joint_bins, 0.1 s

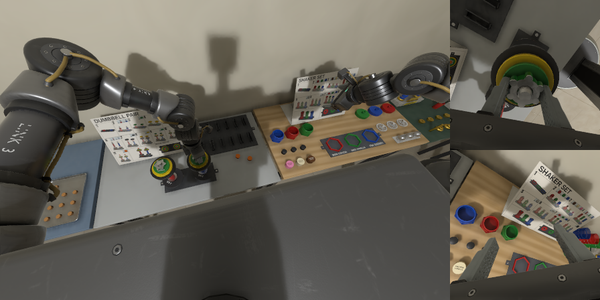R joints 80 89 -90 117 -50 -34 -114, 485 -583 405, 62 -24 -75, 44 -68 59, 84. L joints 92 -2 -127 100 -53 -4 -63, 433 34 239, 0 0 -100, -96 -29 0, 46. Torso joints 930. Base. Head -14 62. Camera 113 -16 861, 46 -11 -88, -24 -97 0

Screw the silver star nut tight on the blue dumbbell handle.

128 128 128 128 128 128 128 195 127 129 130 127 126 127 86 84 128 128 128 128 128 128
